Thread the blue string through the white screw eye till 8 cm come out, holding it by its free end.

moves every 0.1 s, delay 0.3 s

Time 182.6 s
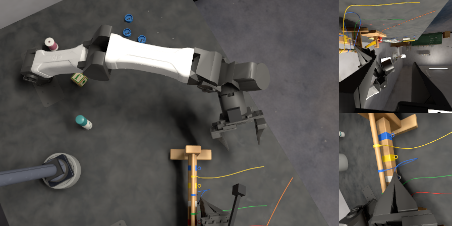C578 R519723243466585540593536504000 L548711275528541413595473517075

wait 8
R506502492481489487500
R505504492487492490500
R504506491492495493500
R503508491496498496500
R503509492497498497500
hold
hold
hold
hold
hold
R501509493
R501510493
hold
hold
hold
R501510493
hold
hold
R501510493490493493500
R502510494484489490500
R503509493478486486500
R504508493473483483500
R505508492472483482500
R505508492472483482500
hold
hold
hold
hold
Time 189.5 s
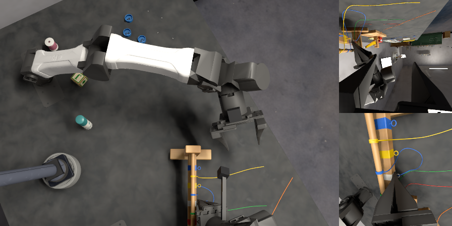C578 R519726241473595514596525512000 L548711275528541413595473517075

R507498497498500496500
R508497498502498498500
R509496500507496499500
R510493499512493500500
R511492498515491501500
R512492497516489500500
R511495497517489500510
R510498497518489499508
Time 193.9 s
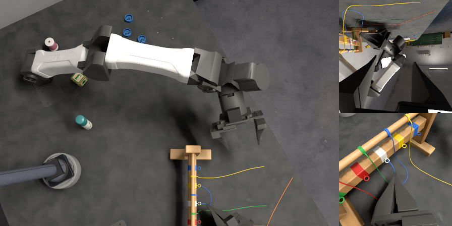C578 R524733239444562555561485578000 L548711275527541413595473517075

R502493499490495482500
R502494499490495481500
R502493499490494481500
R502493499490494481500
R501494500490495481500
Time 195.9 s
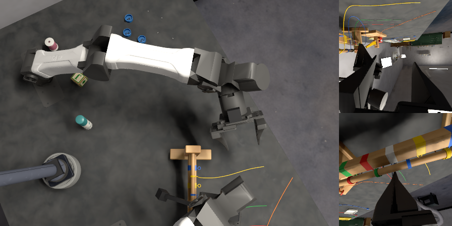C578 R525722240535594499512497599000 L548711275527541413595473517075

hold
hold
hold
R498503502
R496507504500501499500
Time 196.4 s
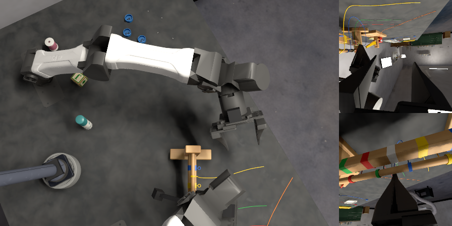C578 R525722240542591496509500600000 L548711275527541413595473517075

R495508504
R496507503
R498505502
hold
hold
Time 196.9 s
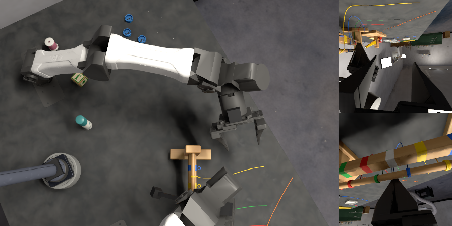C578 R524724241542591496510500600000 L548711275527541413595473517075

hold
R501502500500500500511
hold
hold
hold
R500500500501500502500
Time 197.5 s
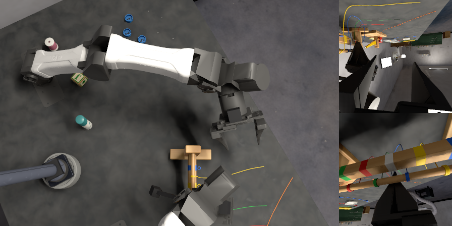C578 R523725241542591496510500600007 L548711275527541413595473517075

R501497500502500505500
R502494499505501510500
R505490498508502513500
R505490496510503515500
R504492496511503517500
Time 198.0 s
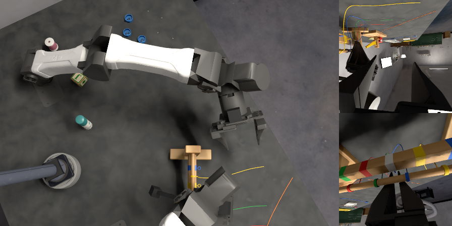C578 R523725241540592497510499599011 L548711275527541413595473517075

R503495495511502518500
R503498494511502518500
R502501493511503518500
R502503492511503518500
R501503493512503518500
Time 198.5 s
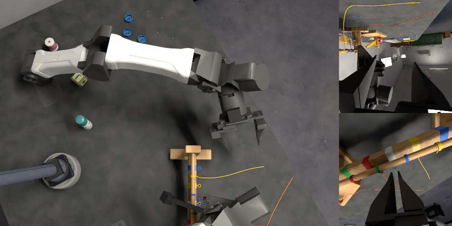C578 R525722239517598510516487598011 L548711275527541413595473517075

R501504495512503518500
R501504497512503518500
R501505497512503518500
R501506497512503518500
R500507498512503517500
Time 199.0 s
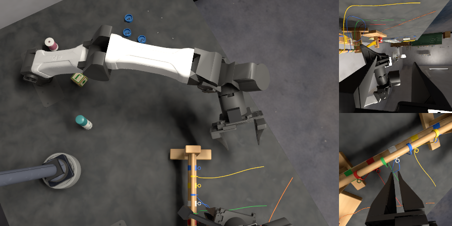C578 R525723236489596527526477594011 L548711275527541413595473517075

R499507500512503518500
R498507501512504518500
R499506501512504518500
R500506501511503516500
R501505501509502514500
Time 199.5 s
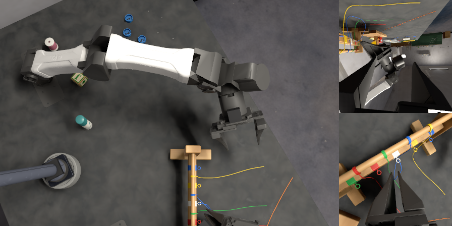C578 R524727235465583544538470588011 L548711275527541413595473517075

R500504500507502511500
R500501500505502507500
R501500500
hold
hold
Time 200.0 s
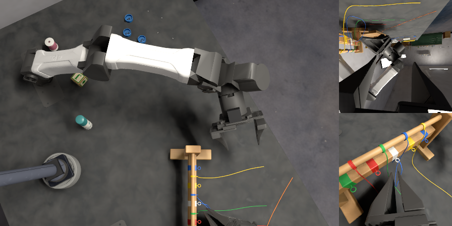C578 R524730235449565556548468582011 L548711275527541413595473517075

hold
R498502502497499505500
R495504504492498508500
R493506505489498509500
R491505505490497508503
R489505505491497508500
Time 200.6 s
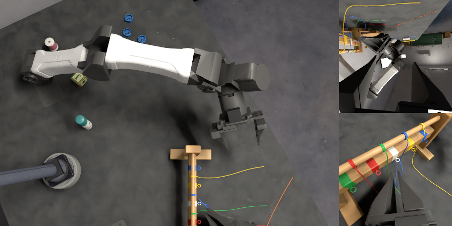C578 R523731235447563556549469581011 L548711275527541413595473517075

R489505504492498508500
R491504502494499507500
hold
hold
hold
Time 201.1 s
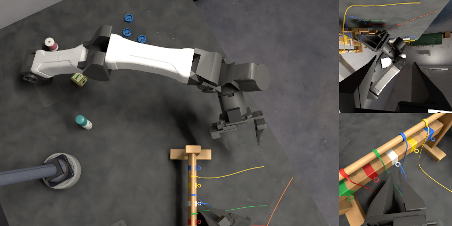C578 R520733237439565545549486586014 L548711275527541413595473517075

hold
R493504501498498503500
R490507503498496503500
R490508504498495502500
R492508505498496502500
R493507504499496501500
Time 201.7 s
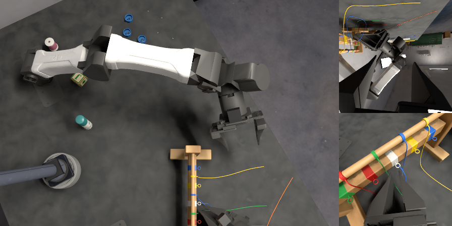C578 R519734238437565544549489586014 L548711275527541413595473517075

R494507503499496501500
R495506501
R497505500499498501500
hold
R498504500
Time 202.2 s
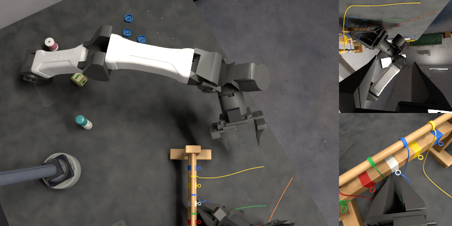C578 R516735240434564539544490589014 L548711275527541413595473517075

R498504500
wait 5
R498504500499498501493
R498504500499498501493
hold
R499503499499499500495
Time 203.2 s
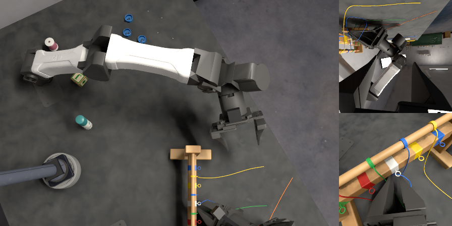C578 R516736240434564539543491590014 L548711275527541413595473517075

R501503498499500500500
R507502495499502499500
R512501493499503498500
R517502491499503497500
R518503491498502497500
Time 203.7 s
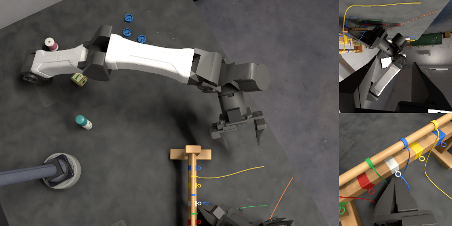C578 R516736240433564538543491590000 L548711275527541413595473517075

R519505491497500497500
R521507491496497495500
R523511494495494493500
R525513496493492491500
R526516496493491491500
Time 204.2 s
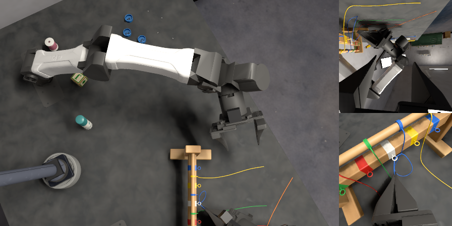C578 R523737236439569539545490589000 L548711275527541413595473517075

R525517498493490491500
R522517499493491492500
R518515500494492493500
R511510501
hold
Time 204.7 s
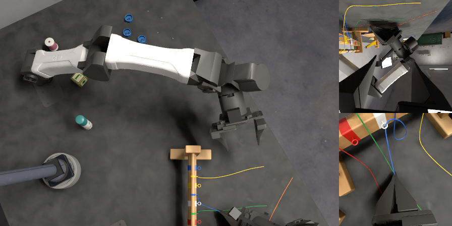C578 R534743235445580524533494594000 L548711275527541413595473517075

hold
R502504500
hold
hold
hold
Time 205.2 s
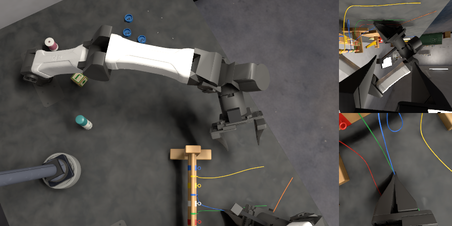C578 R538745235448583519528496596000 L548711275527541413595473517075

hold
hold
hold
hold
hold
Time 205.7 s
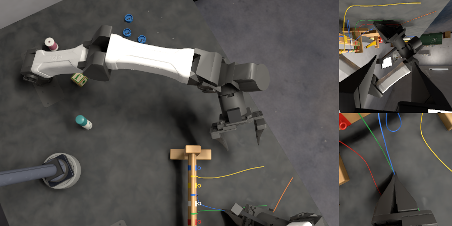C578 R538745235448583519528496596000 L548711275527541413595473517075

hold
hold
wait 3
R502504500499499500525
hold
hold
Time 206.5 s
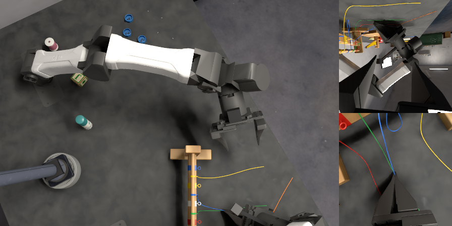C578 R538745235448583519528496596000 L548711275527541413595473517075

hold
R503498499500499498500
R506487496500500495500
R509474495500499490500
R511463494499499486500
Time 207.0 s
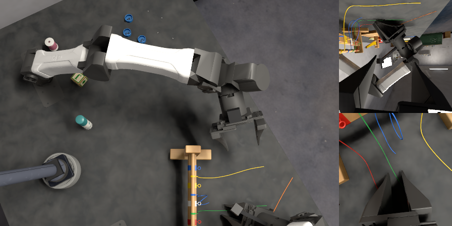C578 R538745235448583519528496596025 L548711275527541413595473517075

R512457494499498483500
R510456495498497482500
R507459496498496482500
R504464496498496484500
R502470498498496486500
